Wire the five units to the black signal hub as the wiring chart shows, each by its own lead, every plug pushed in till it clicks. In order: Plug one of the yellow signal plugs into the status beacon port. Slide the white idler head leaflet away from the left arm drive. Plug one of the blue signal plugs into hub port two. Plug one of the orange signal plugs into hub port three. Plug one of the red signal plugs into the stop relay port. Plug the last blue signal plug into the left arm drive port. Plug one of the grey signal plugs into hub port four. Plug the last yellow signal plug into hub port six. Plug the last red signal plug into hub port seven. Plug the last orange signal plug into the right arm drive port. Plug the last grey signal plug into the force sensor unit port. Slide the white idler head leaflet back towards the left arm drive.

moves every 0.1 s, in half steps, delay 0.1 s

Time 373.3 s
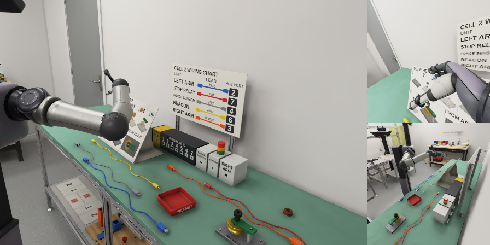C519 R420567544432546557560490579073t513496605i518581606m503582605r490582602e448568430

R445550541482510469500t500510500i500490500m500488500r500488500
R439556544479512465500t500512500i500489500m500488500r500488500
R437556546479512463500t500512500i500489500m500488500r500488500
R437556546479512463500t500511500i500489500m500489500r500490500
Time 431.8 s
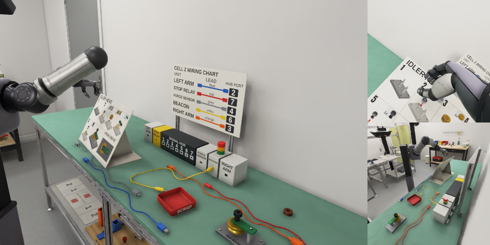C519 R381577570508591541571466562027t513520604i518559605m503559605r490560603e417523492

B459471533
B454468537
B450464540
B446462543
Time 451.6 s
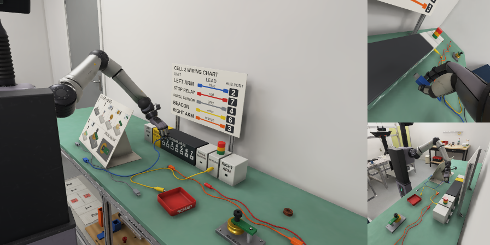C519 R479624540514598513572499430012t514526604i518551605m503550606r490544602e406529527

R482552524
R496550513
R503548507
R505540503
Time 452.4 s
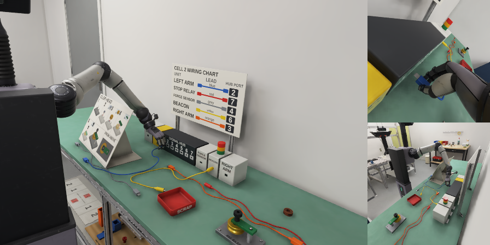C519 R478638545514598513572499431012t514526604i518551605m503550606r490544602e408540532

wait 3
R500498498
hold
hold
R500498498502498498500
R504496497505494495500
R506496499505494493500
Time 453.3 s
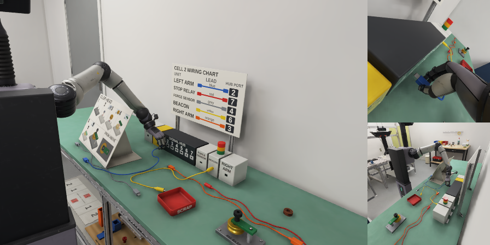C519 R478638544515598514573499431012t514526604i518551605m503550606r490544602e407541532

R507498503
R505498505
R505500505
R505498503
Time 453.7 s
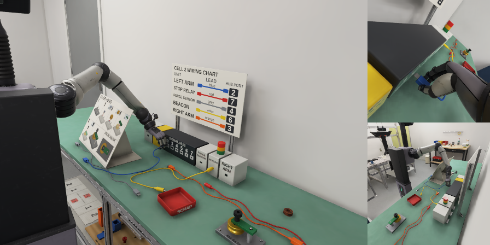C519 R480637545517597516574498433012t514526604i518551605m503550606r490544602e406541532

R505498503
hold
R503498504
R503498504t500514496m500495498
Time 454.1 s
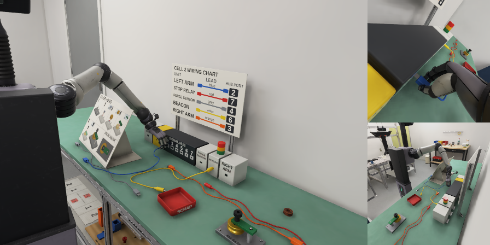C519 R480638546517597516574498433012t514526605i518551605m503550605r490544602e407542532

R505498503
R505498503
R505498505t501516495i500491497
R505498505t501518494i500490497m500494498r500498499
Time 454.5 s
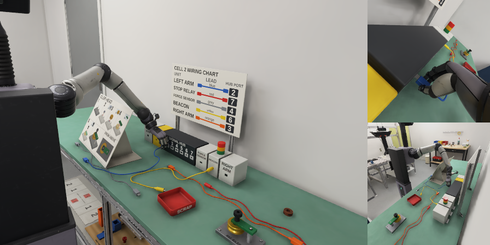C519 R481637546516597515574498432012t513526605i518551605m503550605r490544602e408542532

Rt501519494
R498498500
hold
hold
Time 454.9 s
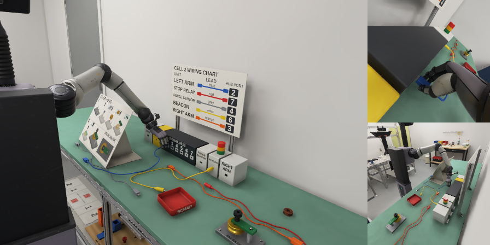C519 R481637547517597516574498433012t514526605i518551606m503550606r489544602e408542532

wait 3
Rt501517494
R500498502t501519493i499489496m501493497
R501498506502498500500t501520493
R503498507i499488496
R504498509t501522492m501492497
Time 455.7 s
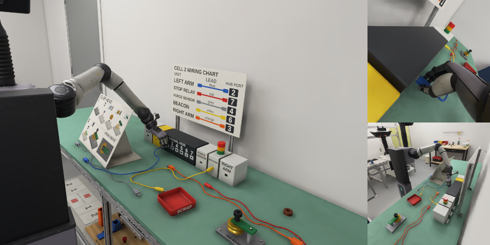C519 R481637547517597516574498433012t514526605i518551606m503550606r489544602e408542532

R507500513t502524491i499486495r501498499
R507500515t502527489i499484494m501491496r501497499
R509498517
R510498519m500490496r500497499
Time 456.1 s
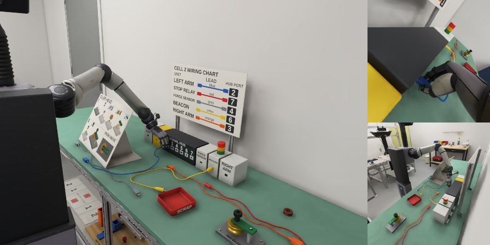C519 R482637547516597516574498433011t513527605i518551606m504550606r490544602e409543532

R510500519t503527488
R510500521
R512500522
R512500518
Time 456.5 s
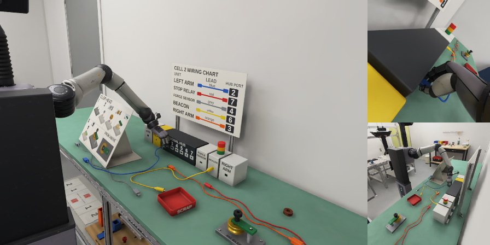C519 R483637548516597515574498433011t511527605i518551606m502550606r489545602e410544532

R512498520
R514498522
R515500524502498500500
R515500524
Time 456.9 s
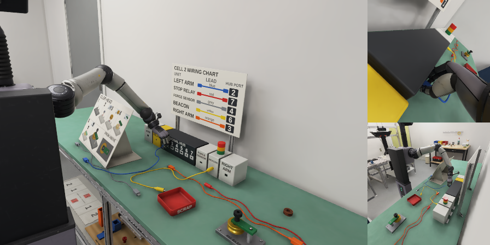C519 R484637549516598515574498432011t509526604i518551606m502550606r489545602e411544531

R503502504500500500500
hold
hold
R503502506
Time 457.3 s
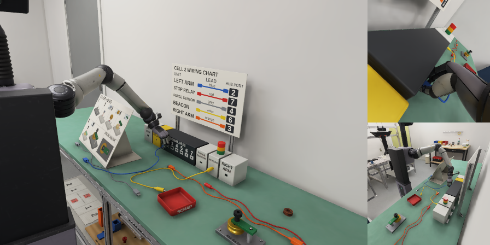C519 R483637549516598514573498432011t509526605i518550606m503550606r489545602e411544532

hold
hold
R500502502
R496500499
R493500497
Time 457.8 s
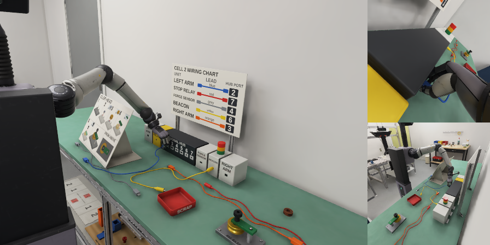C519 R483638549516598515573498432011t510526605i518550606m503550606r489545602e410544532

R493498495
R493498495
Rt503528489
hold
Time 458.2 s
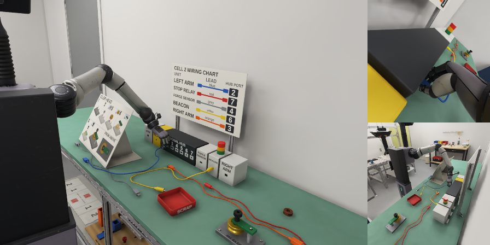C519 R483637548516598515574498432011t511526605i519551606m503550606r489544602e409543532

hold
R498498498500500500500
hold
Rt502528488i498484493
hold
R498498498
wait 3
Rt501520493i499488496m501493497r501498499
Rt500506498i500497499m500498499r500499500
Rt500499500i500501500m500501500r500501500
Rt500498500i500502500m500502500r500502500
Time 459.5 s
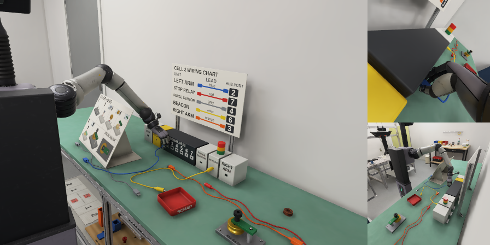C519 R483637548516598515574498433013t511526605i518552606m503551606r489545603e409543532

Rt500497500i500503500m500503500r500504500
Rt500496500i500504500m500505500r500506500
Rt501496499i500505499m500506499r500510500
Rt501498499i500503499m500504499
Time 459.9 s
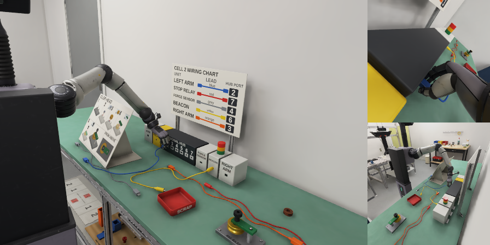C519 R483637548516598515574498432021t511522605i518556606m503555606r489550602e409543532

Rt501500500i500501500r500506500
Rt501501500
hold
hold
R497490496t501499500i500501500m500501500r500502500
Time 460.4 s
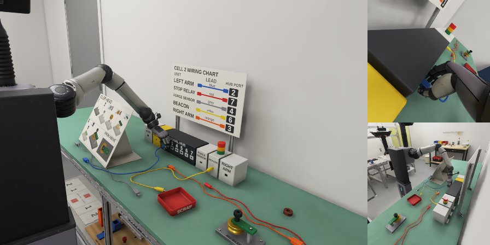C519 R483637548516598515574498432024t512521604i518557606m503558605r489557603e409543532

R495478495
R493458493
R493442493t500499500
R492426491500496498500
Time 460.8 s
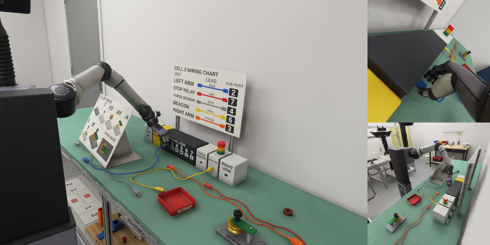C519 R482632548516598515574498432026t513520604i518558606m503559605r489559603e408538531

R490414490501490496500
R487400484502482489500
R482390479503476485500
R479384473503470481500
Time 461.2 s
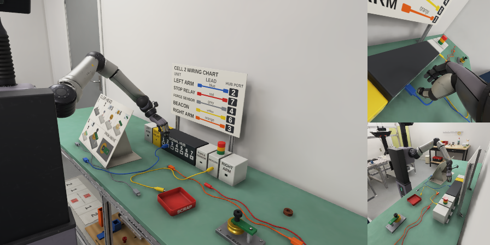C519 R481618546519597517578496438026t513520604i518558606m503559605r489559603e403529528

R478382472502468477500
R480384471501466475500
R483390473499464476500
R491412473498464478500
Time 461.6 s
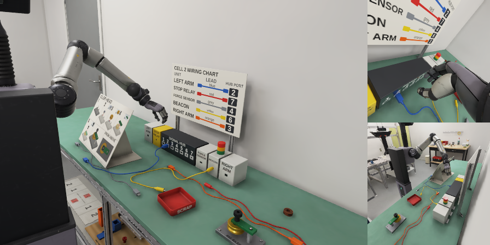C519 R478597542527593523588485455026t513520604i518558606m503559605r489559603e388518523

R503440473494464479500
R522482476490464481500
R537516479486464482500e497572551
R549540481485464483500e515604570
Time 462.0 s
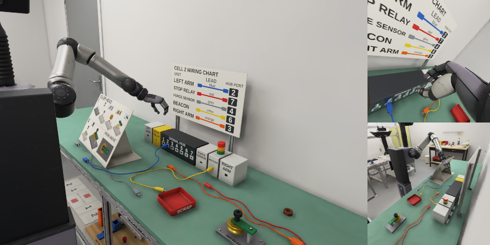C519 R480589537534590526594471479026t513520604i518558606m503559605r489559603e379519523

R554552482483464483500e528622572
R553554480481464485500e544624561
R552554476481462487500
R545554467482464493500
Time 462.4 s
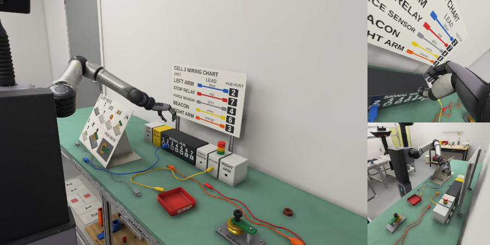C519 R490598534536590524592462505026t513520604i518558606m503559605r489559603e386540534

R537552458484466499500
R523550451485466509500
R514550442486468515500
R508550435488468521500
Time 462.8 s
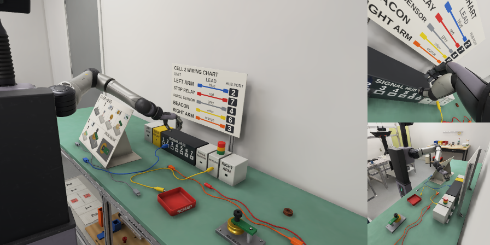C519 R495608526528593522590466527026t513520604i518558606m503559605r489559603e399550535

R506550434488468523500
R504550432488468525500
R504550432490468524500
R504550432491468526500
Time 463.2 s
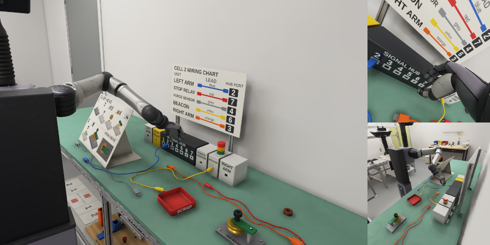C519 R496617514511598518586482547026t513520604i518558606m503559605r489559603e415553532

R504548434493470526500
R505546438494472523500
R504540446496474521500
R500530459497480515500
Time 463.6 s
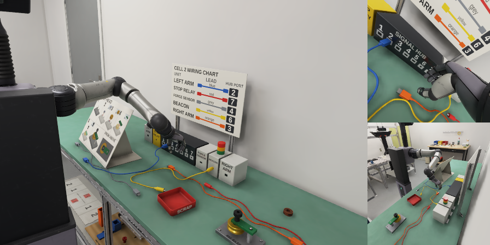C519 R496626503493599515578496562026t513520604i518558606m503559605r489559603e430557524

R499520472498486511500
R497510484
hold
hold
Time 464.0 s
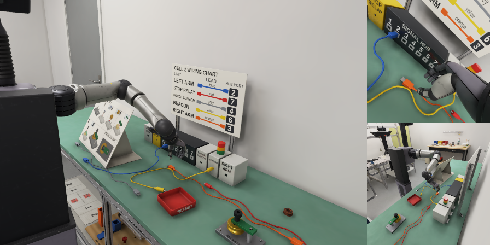C519 R496629499487598514574500567026t513520604i518558606m503559605r489559603e435558520

hold
hold
hold
R498498502
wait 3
R495510505
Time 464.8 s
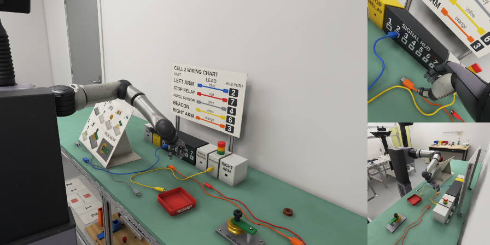C519 R496629499487598514574500567026t513520604i518558606m503559605r489559603e435558520

R492522510
R487538517502502502500
R484548521
R483552519
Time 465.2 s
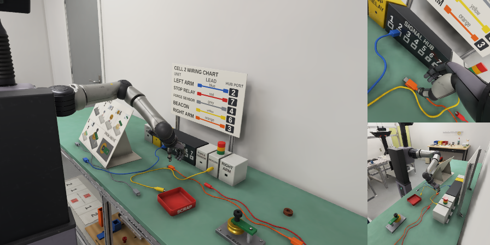C519 R495635502487598515575500566026t513520604i518558606m503559605r489559603e435559520

R486548515500502500500
R491540508
R495534505
R498524502
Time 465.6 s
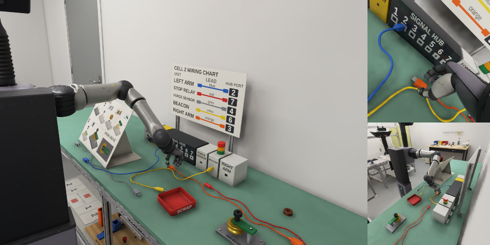C519 R493642504487598515575500566026t513520604i518558606m503559605r489559603e436559520

R498516500
R498508498
hold
hold
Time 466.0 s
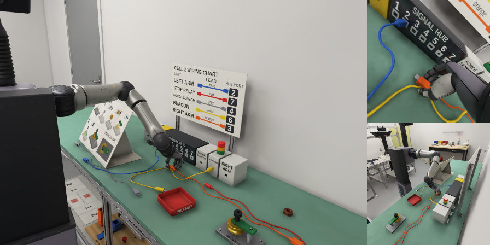C519 R493645504487598515575500566026t513520604i518558606m503559605r489559603e437560518

R498498500
hold
Rt500504500i500494500m500496500r500495500
Rt500505500m500495500r500494500
Ri500493500m500495500r500494500
Rt500504500i500493500m500495500r500494500
Rt500505500i499498500m500499500r500494500
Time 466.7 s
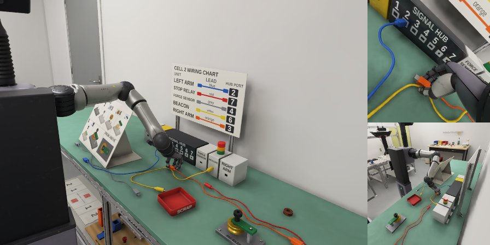C519 R493645504487598515575500566018t513523605i518553606m503554606r489553603e437560518

Rt500505500i499500499r500494500
Rt500507500r500494499
Rt500508499r500498499
Rt500509499
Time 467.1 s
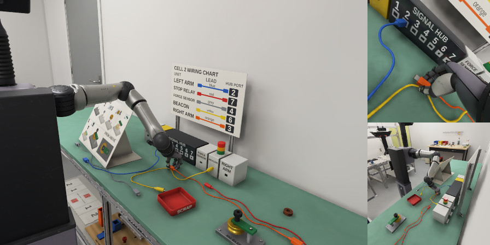C519 R493645504487598515575500566016t513525606i517553606m503554606r489547603e437560518

Rt500510497i500495499m501497499r501498499
Rt501515495i500491498m501495499
Rt502521492i500487496m501493498
hold
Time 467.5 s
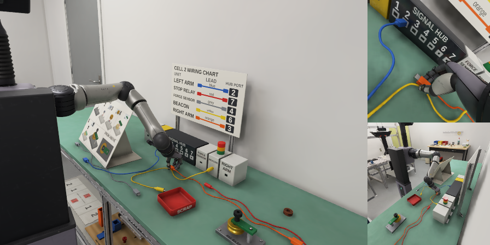C519 R493645504487598515575500566013t513527605i517553606m504553605r489548602e437560518

Rr500497499
hold
hold
hold
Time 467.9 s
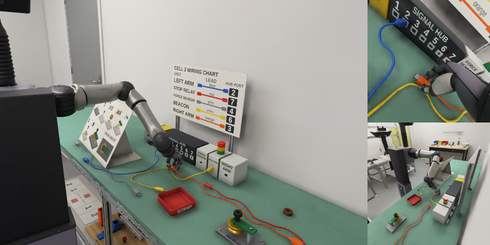C519 R493645504487598515575500566012t513528605i518552606m504552606r489547602e437560518

R498488500
R498474500
R498452500
R498436500500500498500
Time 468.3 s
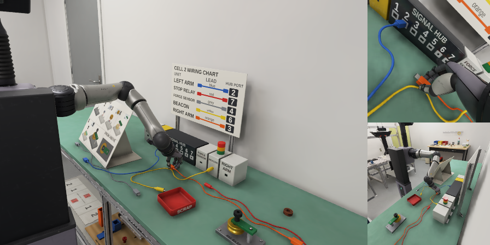C519 R493643504487598515575500566012t514528605i518552606m504552606r489547602e436559520

R500426502501504494500
R505426503500508488500
R509432506500514480500
R514440508501518471500
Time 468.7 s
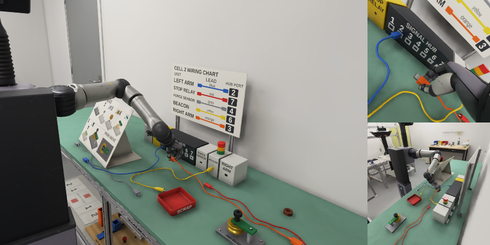C519 R494632504490598515577498564012t514528605i518552606m504552606r489547602e431558523

R518448509502520467500
R518450511503522463500
R520452510503522463500
R518452509503522463500
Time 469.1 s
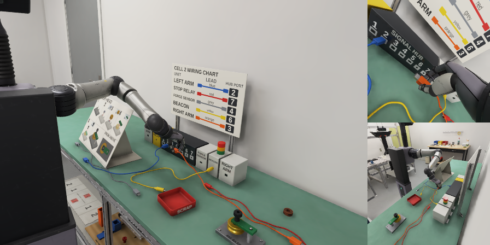C519 R498621506514598516582480553012t514528605i518552606m504552606r489547602e421555529

R518456509506524466500
R516460507507524472500
R514468508507526484500
R509476506506528497500
